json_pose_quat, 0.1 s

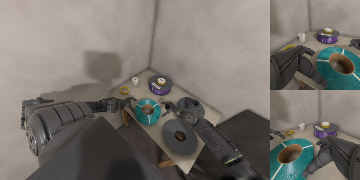R 483 122 77, -35 58 -73, 85 52 1, 61, tips 13 -11 103, 13 89 104, 5 37 63, -8 34 56, -18 33 50. L 382 285 75, 34 -54 -77, -81 -58 4, 81, tips 13 11 103, 20 -89 104, 5 -89 105, -8 -34 56, -18 -33 50. Base. Camera 111 51 669, 49 42 -76, 65 -76 0
{"right": {"position": [0.483, 0.122, 0.077], "rotation": [0.317, -0.453, -0.814, -0.181], "gripper": 0.061, "thumb": [0.013, -0.011, 0.103], "index": [0.013, 0.089, 0.104], "middle": [0.005, 0.037, 0.063], "ring": [-0.008, 0.034, 0.056], "little": [-0.018, 0.033, 0.050]}, "left": {"position": [0.382, 0.285, 0.075], "rotation": [0.172, 0.839, -0.426, 0.291], "gripper": 0.081, "thumb": [0.013, 0.011, 0.103], "index": [0.020, -0.089, 0.104], "middle": [0.005, -0.089, 0.105], "ring": [-0.008, -0.034, 0.056], "little": [-0.018, -0.033, 0.050]}, "base": [0.000, 0.000, 0.000]}

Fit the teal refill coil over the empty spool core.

{"right": {"position": [0.477, 0.123, 0.050], "rotation": [0.318, -0.451, -0.814, -0.180], "thumb": [0.013, -0.010, 0.103], "index": [0.014, 0.089, 0.104], "ring": [-0.008, 0.034, 0.055]}, "left": {"position": [0.379, 0.281, 0.048], "rotation": [0.173, 0.839, -0.426, 0.291], "thumb": [0.013, 0.010, 0.103]}}
